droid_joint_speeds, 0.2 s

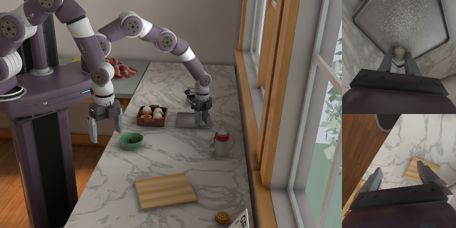R joints -36 32 10 114 0 24 36, 349 22 220, 0 0 -100, 0 100 0, 94. L joints 65 63 42 38 -1 36 -69, 262 624 27, 0 1 -100, 8 100 1, 35. Torso joints 786. Base. Camera 1317 -605 854, -64 63 -44, 69 72 1

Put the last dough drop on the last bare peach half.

[0.00, -0.01, 0.00, 0.01, 0.00, -0.01, -0.01, 0.00, 0.00, -0.39, 0.14, 0.23, 0.00, 0.02, 0.00, 0.64, 0.000, 0.000, 0.000, 0.00]
